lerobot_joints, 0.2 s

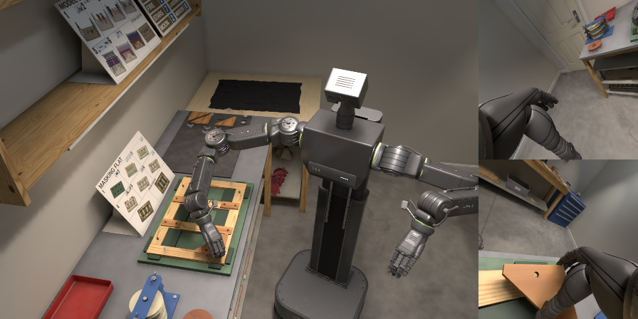R joints 69 63 -86 85 116 -51 -62, 523 -291 79, 2 2 -100, 37 93 3, 76, tips 13 -8 104, 18 79 105, 3 82 106, -10 74 102, -23 74 92. L joints 133 93 -117 129 85 -70 23, 421 331 284, 0 0 -100, -96 26 0, 81, tips 13 10 103, 18 -89 104, 3 -90 105, -11 -90 102, -24 -88 86. Torso joints 779. Base. Camera 1296 336 1243, -67 -44 -60, -53 85 -3
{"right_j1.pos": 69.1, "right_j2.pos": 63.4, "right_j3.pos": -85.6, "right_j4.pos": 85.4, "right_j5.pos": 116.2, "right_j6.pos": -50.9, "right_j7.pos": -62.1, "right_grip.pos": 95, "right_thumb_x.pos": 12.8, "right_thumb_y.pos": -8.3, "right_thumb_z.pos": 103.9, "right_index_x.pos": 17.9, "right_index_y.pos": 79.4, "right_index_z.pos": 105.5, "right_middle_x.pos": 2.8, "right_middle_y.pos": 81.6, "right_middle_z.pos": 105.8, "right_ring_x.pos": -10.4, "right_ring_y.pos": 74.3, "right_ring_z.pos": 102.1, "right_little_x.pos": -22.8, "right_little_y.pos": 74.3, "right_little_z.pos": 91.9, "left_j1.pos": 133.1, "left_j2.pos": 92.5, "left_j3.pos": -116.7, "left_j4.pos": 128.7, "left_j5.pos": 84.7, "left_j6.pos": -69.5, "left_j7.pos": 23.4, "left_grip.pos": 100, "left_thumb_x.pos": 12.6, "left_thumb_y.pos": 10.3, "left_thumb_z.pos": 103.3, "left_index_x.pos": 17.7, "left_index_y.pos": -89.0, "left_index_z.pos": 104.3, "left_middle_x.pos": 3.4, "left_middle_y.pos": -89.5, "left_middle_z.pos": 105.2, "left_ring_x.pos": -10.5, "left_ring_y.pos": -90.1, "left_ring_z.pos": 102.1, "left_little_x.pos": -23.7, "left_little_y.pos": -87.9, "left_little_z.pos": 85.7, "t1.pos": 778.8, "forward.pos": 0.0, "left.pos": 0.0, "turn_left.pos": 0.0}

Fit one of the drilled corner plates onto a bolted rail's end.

{"right_j1.pos": 69.3, "right_j2.pos": 63.2, "right_j3.pos": -86.3, "right_j4.pos": 86.3, "right_j5.pos": 113.7, "right_j6.pos": -49.8, "right_j7.pos": -61.0, "right_grip.pos": 76, "right_thumb_x.pos": 11.8, "right_thumb_y.pos": 4.7, "right_thumb_z.pos": 106.9, "right_index_x.pos": 15.8, "right_index_y.pos": 70.7, "right_index_z.pos": 106.2, "right_middle_x.pos": 4.8, "right_middle_y.pos": 74.9, "right_middle_z.pos": 106.1, "right_ring_x.pos": -10.4, "right_ring_y.pos": 74.1, "right_ring_z.pos": 102.1, "right_little_x.pos": -23.0, "right_little_y.pos": 75.6, "right_little_z.pos": 91.9, "left_j1.pos": 133.1, "left_j2.pos": 92.5, "left_j3.pos": -116.7, "left_j4.pos": 128.8, "left_j5.pos": 84.7, "left_j6.pos": -69.5, "left_j7.pos": 23.4, "left_grip.pos": 100, "left_thumb_x.pos": 12.6, "left_thumb_y.pos": 10.3, "left_thumb_z.pos": 103.3, "left_index_x.pos": 17.7, "left_index_y.pos": -89.0, "left_index_z.pos": 104.3, "left_middle_x.pos": 3.4, "left_middle_y.pos": -89.5, "left_middle_z.pos": 105.2, "left_ring_x.pos": -10.5, "left_ring_y.pos": -90.1, "left_ring_z.pos": 102.1, "left_little_x.pos": -23.7, "left_little_y.pos": -87.9, "left_little_z.pos": 85.7, "t1.pos": 778.8, "forward.pos": 0.0, "left.pos": 0.1, "turn_left.pos": 0.0}
